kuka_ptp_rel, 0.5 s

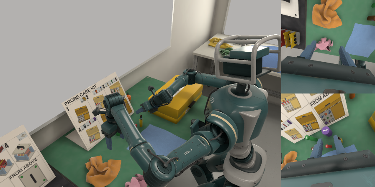R joints 83 1 -86 95 -140 91 -75, 499 104 942, 68 9 -72, -12 -96 -23, 33. L joints 128 80 -106 102 -79 110 -157, 380 441 1048, 1 1 -100, 0 -100 -1, 69. Torso joints 332. Base. Camera -109 932 1753, 49 -67 -56, -81 -59 0

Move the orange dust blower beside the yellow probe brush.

R: PTP_REL {A1 -3.25, A2 7.07, A3 7.89, A4 2.83, A5 3.93, A6 -0.16, A7 9.86}
